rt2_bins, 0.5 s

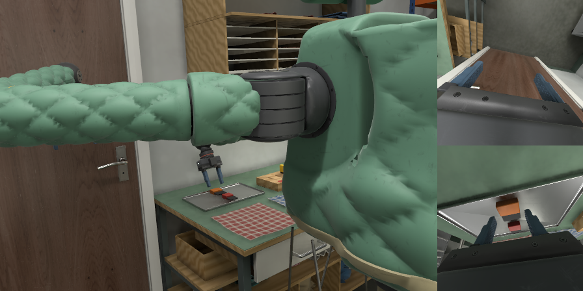R 915 -154 852, -42 0 -91, 0 -100 0, 61. L 755 467 1159, 0 0 -100, 0 100 0, 110. Base. Camera -430 707 1346, 82 -54 -19, -56 -83 -6

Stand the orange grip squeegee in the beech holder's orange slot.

0 128 128 124 130 128 128 114 128 128 128 128 128 128 0 128 128 128
